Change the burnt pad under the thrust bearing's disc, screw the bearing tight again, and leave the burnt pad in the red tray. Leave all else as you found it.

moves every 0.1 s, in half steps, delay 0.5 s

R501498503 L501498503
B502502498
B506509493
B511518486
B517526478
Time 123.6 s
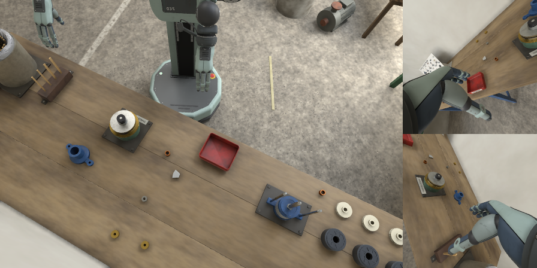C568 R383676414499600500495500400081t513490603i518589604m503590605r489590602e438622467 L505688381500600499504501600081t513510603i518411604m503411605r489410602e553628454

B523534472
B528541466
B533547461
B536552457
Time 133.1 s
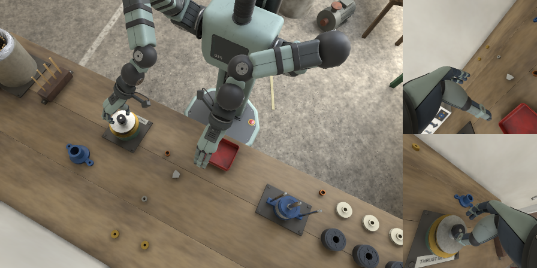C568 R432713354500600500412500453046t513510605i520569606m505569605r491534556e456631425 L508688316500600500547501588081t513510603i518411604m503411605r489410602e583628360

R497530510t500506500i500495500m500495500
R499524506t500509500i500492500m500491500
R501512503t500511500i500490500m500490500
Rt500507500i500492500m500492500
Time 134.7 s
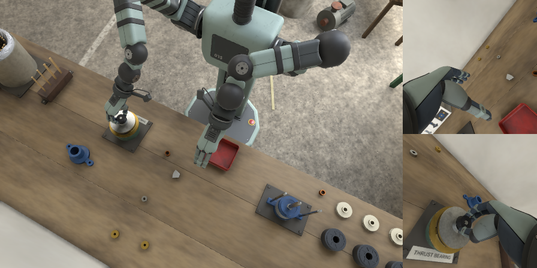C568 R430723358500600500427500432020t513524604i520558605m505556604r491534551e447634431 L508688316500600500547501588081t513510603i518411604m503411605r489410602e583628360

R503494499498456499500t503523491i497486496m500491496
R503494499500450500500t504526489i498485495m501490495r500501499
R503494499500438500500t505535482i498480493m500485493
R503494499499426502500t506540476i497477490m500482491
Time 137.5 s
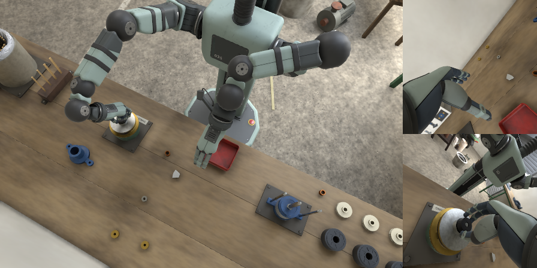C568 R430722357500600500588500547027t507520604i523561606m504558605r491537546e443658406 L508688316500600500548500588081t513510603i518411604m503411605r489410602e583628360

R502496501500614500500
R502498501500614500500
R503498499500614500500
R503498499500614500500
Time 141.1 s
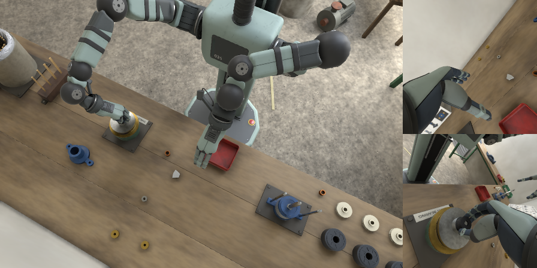C568 R430722356500600499599500511022t511523604i519558605m505556605r491536547e438654415 L509688315500600500547501588081t513510603i518411604m503411605r489410602e583628360

R499500506500482500500i500501500m500501500
R499502506500524500500t501501500i500502500m500501500
R499502506500568500500t500501500
R500498504500598500500t500499500i500503500m500503500
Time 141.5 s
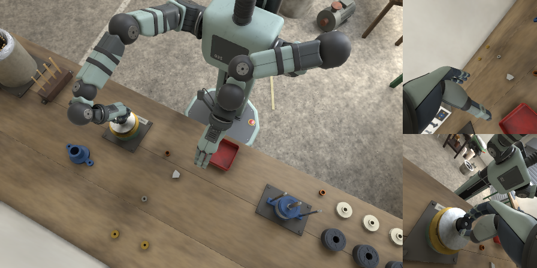C568 R431722357500600500564500577023t510521604i520558606m504557605r491536547e448658401 L509688315499600500547501588081t513510603i518411604m503411605r489410602e583628360

R503496504501616498500t501494499i500506499m501506499r500499502
R504496502501618498500t502494500i500504500m501506499r500498505
R504496502500616500500t502496500r500498506
R504496502500614500500m500501500r500499505
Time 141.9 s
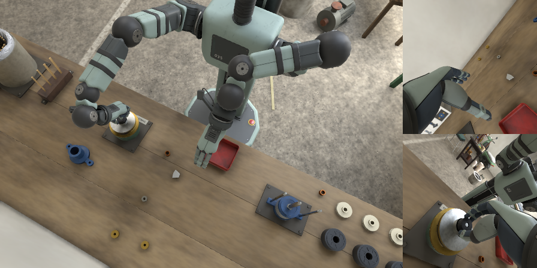C568 R430722357500600500565500576027t510519605i520559606m504559606r491536547e448659400 L508688316500600500547501588081t513510603i518411604m503411605r489410602e583628360

R504496502500612500500m500499500r500500504
R502496501500614500500e473488598
R502496501500614500500
R502498501500614500500
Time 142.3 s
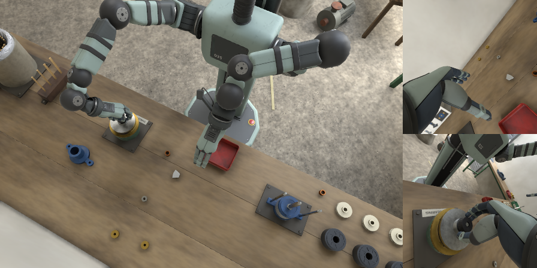C568 R430722357500600500600500494038t512514604i520565605m505565605r491534551e436652419 L508688316500600500547501588081t513510603i518411604m503411605r489410602e583628360

R503498499500614500500
R504498497500616500500
R501498498499616502500
R501500498499614502500t500502500i500498500m500499500e540458455
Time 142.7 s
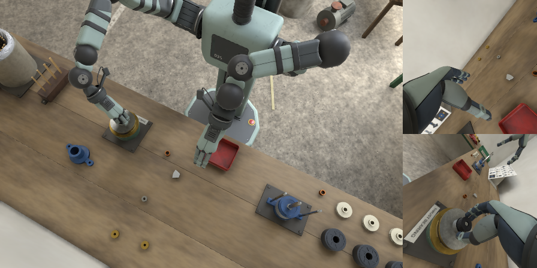C568 R430722357500600501571500429038t512514604i520564606m505564605r491534555e432649435 L508688316500600500547501588081t513510603i518411604m503411605r489410602e583628360

R503500499500614500500t500505500i500495500m500495500
R503500499500612500500i500494500
R503500499498592499500t500505500i500494500m500495500
R503498499498566499500t500504500m500496500
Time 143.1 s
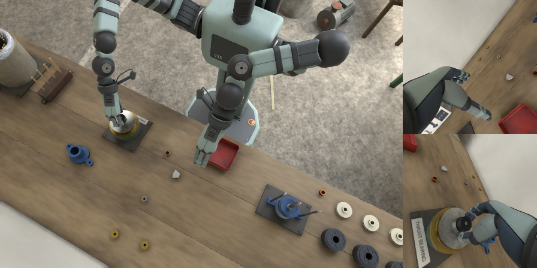C568 R430722358500600501484501401038t512514604i520564606m505564605r491534555e434643446 L508688316500600500547501588081t513510603i518411604m503411605r489410602e583628360

R501498503500522500500t501511498i500494499m500496499
R500498504500478500500t504531488i498484495m500487495r500500498
R500498504500432500500t505538481i498480492m499482491
R498498504500402500500t503533484i498481493m499484493r500500498e426538590
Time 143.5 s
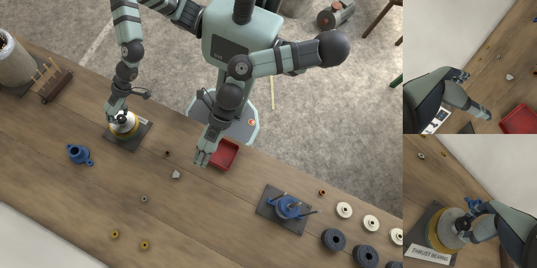C568 R430722357500600500421500439028t512518605i520559606m505559605r491534555e447635429 L508688316500600500547500588081t513510603i518411604m503411605r489410602e583628360

R498496504497386501500t503534484i497479492m500482492r500500498
R496494503497384501500t502531486i496482493m501484493r500500498
R497494501499384502500t500526490i497484495m500486495r500500498
R499494502499384502500t499519494i498488497m500490497r500500498
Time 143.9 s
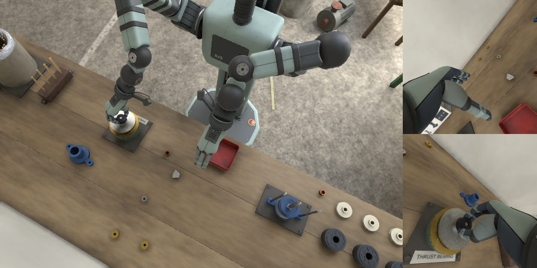C568 R431722357500600501421501438022t514522604i520557606m505557605r491534554e448635428 L509688315499600500547500588081t513510603i518411604m503411605r489410602e583628360

R499494502497382501500t498513496i498491498m500493498r500500498
R499496502498382499500t498509497i498493498m501494498r500500498
R499496502498382499500t497506498i499494498m500495498r500501498
R501496503497382501500t497504499i499495499m500496499r500501498
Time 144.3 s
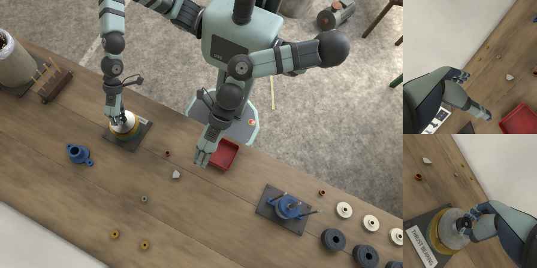C568 R431722357500600501489501401021t515523604i520557605m505557605r491534552e434643445 L508688316500600500547501588081t513510603i518411604m503411605r489410602e583628360

R501498503497384501500t498506499i499494499m500495499
R501498503500384500500t499513497i498491498m500491497
R501498503500382500500t501522493i498487496m500488495
R501498503499382502500t501520493i498488496r500501500
